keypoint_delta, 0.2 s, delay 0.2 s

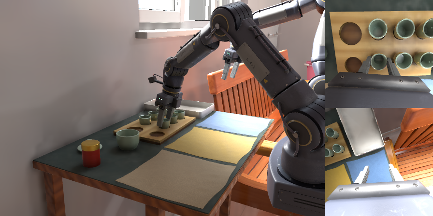R 291 228 1362, -19 97 17, 69 1 72, 58. L 7 371 1151, -20 97 14, 58 0 82, 45. Base. Camera 411, 0 27 96, 100 0 0

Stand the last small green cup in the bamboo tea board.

R500500500 L500500500509500513491499488 B500500500
